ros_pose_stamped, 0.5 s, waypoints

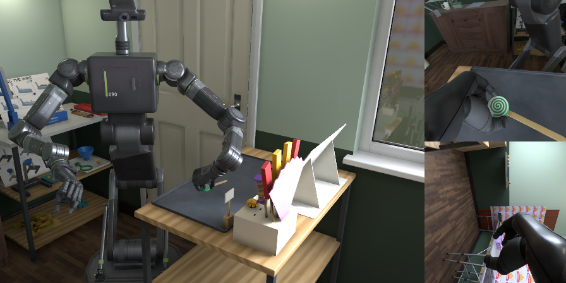R 601 -119 133, 72 -19 -67, 38 91 15, 22, tips 15 21 125, 15 73 126, 6 43 74, -10 40 66, -21 39 60. L 324 342 70, -46 6 -88, 12 99 0, 26, tips 15 -17 125, 16 -72 126, 6 -44 69, -10 -40 61, -22 -39 56. Base. Camera 1742 286 789, -94 6 -35, 6 100 2
right_pose: {position: {x: 0.6013, y: -0.1193, z: 0.1329}, orientation: {x: 0.209, y: 0.890, z: -0.011, w: 0.405}}
right_gripper: {position: 0.0221}
right_thumb: {thumb_x: 0.0152, thumb_y: 0.0210, thumb_z: 0.1245}
right_index: {index_x: 0.0151, index_y: 0.0726, index_z: 0.1257}
right_middle: {middle_x: 0.0064, middle_y: 0.0434, middle_z: 0.0738}
right_ring: {ring_x: -0.0097, ring_y: 0.0405, ring_z: 0.0662}
right_little: {little_x: -0.0211, little_y: 0.0393, little_z: 0.0598}
left_pose: {position: {x: 0.3244, y: 0.3418, z: 0.0696}, orientation: {x: -0.058, y: -0.969, z: -0.016, w: 0.240}}
left_gripper: {position: 0.0259}
left_thumb: {thumb_x: 0.0153, thumb_y: -0.0168, thumb_z: 0.1245}
left_index: {index_x: 0.0155, index_y: -0.0718, index_z: 0.1260}
left_middle: {middle_x: 0.0062, middle_y: -0.0436, middle_z: 0.0692}
left_ring: {ring_x: -0.0098, ring_y: -0.0402, ring_z: 0.0614}
left_little: {little_x: -0.0217, little_y: -0.0393, little_z: 0.0557}
base: {forward: 0.0000, left: 0.0000, turn_left: 0.000}

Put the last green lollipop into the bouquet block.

right_pose: {position: {x: 0.6013, y: -0.1191, z: 0.1331}, orientation: {x: 0.209, y: 0.890, z: -0.010, w: 0.405}}
right_gripper: {position: 0.0216}
right_thumb: {thumb_x: 0.0154, thumb_y: 0.0204, thumb_z: 0.1245}
right_index: {index_x: 0.0150, index_y: 0.0724, index_z: 0.1257}
right_middle: {middle_x: 0.0063, middle_y: 0.0436, middle_z: 0.0740}
right_little: {little_x: -0.0209, little_y: 0.0393, little_z: 0.0600}
left_pose: {position: {x: 0.4168, y: 0.3864, z: 0.1430}, orientation: {x: 0.125, y: -0.991, z: -0.047, w: 0.012}}
left_gripper: {position: 0.0112}
left_thumb: {thumb_x: 0.0173, thumb_y: -0.0228, thumb_z: 0.1245}
left_index: {index_x: 0.0161, index_y: -0.0655, index_z: 0.1251}
left_middle: {middle_x: 0.0062, middle_y: -0.0436, middle_z: 0.0682}
left_ring: {ring_x: -0.0098, ring_y: -0.0412, ring_z: 0.0604}
left_little: {little_x: -0.0207, little_y: -0.0403, little_z: 0.0547}
